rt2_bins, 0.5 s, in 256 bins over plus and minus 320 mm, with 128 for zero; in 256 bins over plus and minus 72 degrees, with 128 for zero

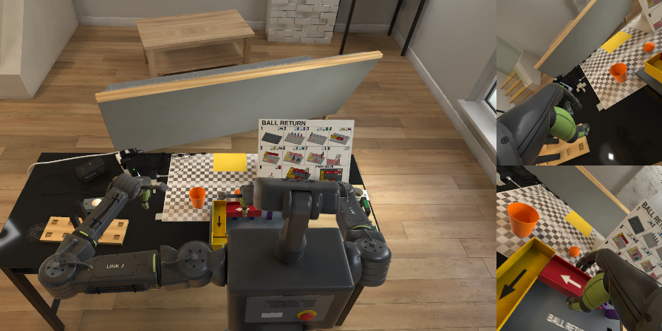R 476 75 98, 1 0 -100, 100 1 1, 62, tips 15 8 124, 24 85 125, 6 85 125, -10 41 63, -21 39 57. L 403 423 226, 1 0 -100, -100 0 -1, 19, tips 15 -23 124, 15 -70 125, 7 -43 74, -10 -40 66, -22 -39 59. Base. Camera -424 151 1247, 70 -6 -71, -4 -100 5

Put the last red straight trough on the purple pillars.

0 140 102 142 127 129 128 91 128 128 128 128 128 128 128 128 128 128 127 128 128 128 128 128 128 128 128 128 128 205 128 128 128 128 128 128 128 128 128 128 128 128 128 128 128 128 128 128
